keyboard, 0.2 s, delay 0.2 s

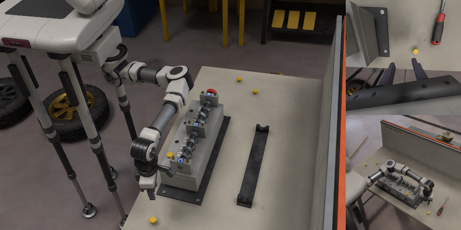R -185 1043 740, 0 100 1, -8 1 -100, 44. Base. Camera 1997, -7 68 73, 99 11 0

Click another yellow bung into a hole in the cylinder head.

> a3 f23 s11
